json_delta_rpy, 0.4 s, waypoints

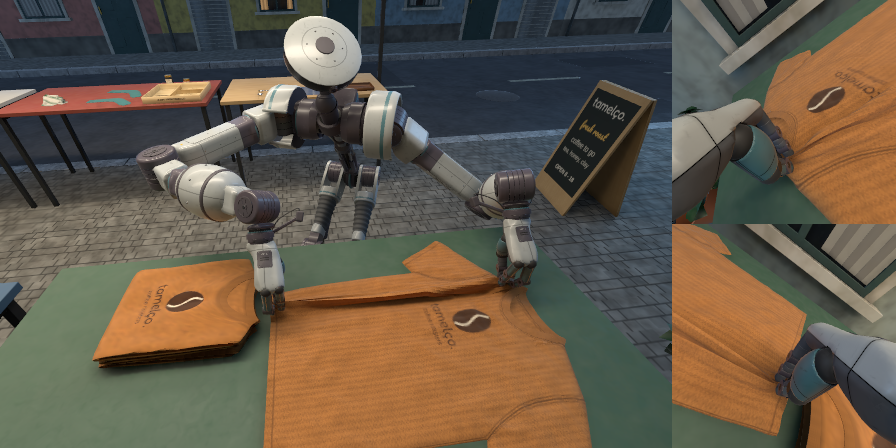R 773 60 42, -1 0 -100, 91 42 -1, 0, tips 20 44 154, 30 62 155, 5 63 154. L 520 616 42, 0 0 -100, -91 -41 0, 1, tips 21 -41 153, 31 -61 154, 6 -63 154. Base. Camera 1234 371 690, -76 -25 -60, -30 95 -2

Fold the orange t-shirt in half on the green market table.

{"right": {"position": {"x": 28.0, "y": 12.4, "z": 43.0}, "rotation": {"roll": 0.2, "pitch": -0.6, "yaw": 0.1}, "thumb": {"thumb_x": 6.1, "thumb_y": 35.8, "thumb_z": -15.0}, "index": {"index_x": -1.6, "index_y": -22.7, "index_z": -10.6}, "middle": {"middle_x": 1.4, "middle_y": -9.5, "middle_z": -5.0}}, "left": {"position": {"x": 25.2, "y": 14.2, "z": 44.3}, "rotation": {"roll": 0.0, "pitch": -0.1, "yaw": 0.0}, "grip": 0.00, "thumb": {"thumb_x": 4.2, "thumb_y": -35.6, "thumb_z": -14.1}, "index": {"index_x": -3.2, "index_y": 22.5, "index_z": -10.9}, "middle": {"middle_x": 0.6, "middle_y": 10.1, "middle_z": -5.3}}, "base": {"forward": -0.1, "left": 0.0, "turn_left": 0.0}}
